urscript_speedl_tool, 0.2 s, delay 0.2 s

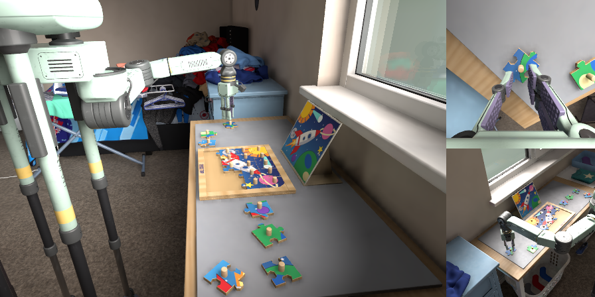R 16 390 1254, 0 100 0, -57 0 -82, 26. Base. Camera 452, -1 41 91, 100 3 0

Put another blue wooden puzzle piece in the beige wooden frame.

speedl(in_tool([0.003, -0.001, 0.036, 0.00, 0.00, 0.00]), a=5)
rq_move(213)
set_base([0.000, 0.000, 0.00])
